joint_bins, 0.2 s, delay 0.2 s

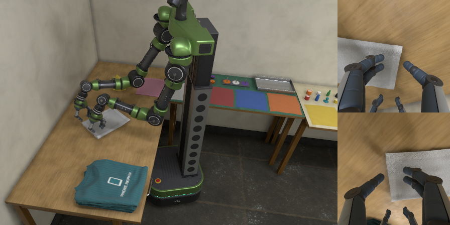R joints -11 26 72 21 -66 154, 654 -60 835, -9 6 -99, -80 -60 4, 41, tips 0 -29 145, 12 28 147, -12 28 147. L joints -23 11 93 -30 -80 -120, 563 65 836, 3 -9 -100, 80 59 -3, 41, tips 0 30 146, 12 -29 147, -12 -28 147. Torso joints 629. Base. Camera 374 1412 2113, -16 -74 -65, -98 17 5

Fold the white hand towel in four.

126 133 114 123 131 128 81 128 128 128 128 128 128 128 128 128 131 132 118 136 131 126 81 128 128 128 128 128 128 128 128 128 128 128 128 128
